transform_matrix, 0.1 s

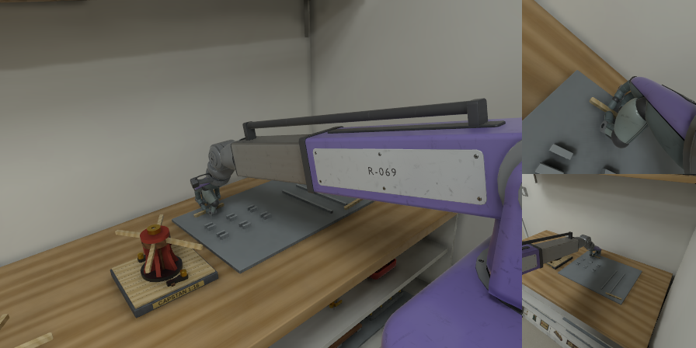R 848 11 3, 0 0 -100, 100 0 0, 0, tips 18 38 103, 20 57 103, 6 34 83, -8 31 75, -18 32 67. Base. Camera -27 439 498, 76 -54 -37, -60 -79 -7
matrix: 0.005 1.000 0.000 0.848 1.000 -0.005 0.003 0.011 0.003 0.000 -1.000 0.003; gripper: 0.000; thumb: 0.018 0.038 0.103; index: 0.020 0.057 0.103; middle: 0.006 0.034 0.083; ring: -0.008 0.031 0.075; little: -0.018 0.032 0.067
base: 0.000 0.000 0.000

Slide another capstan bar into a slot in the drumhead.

matrix: 0.004 1.000 -0.002 0.848 1.000 -0.004 0.002 0.012 0.002 -0.002 -1.000 0.002; thumb: 0.018 0.041 0.101; index: 0.020 0.053 0.101; middle: 0.006 0.032 0.079; ring: -0.008 0.030 0.071; little: -0.016 0.032 0.063
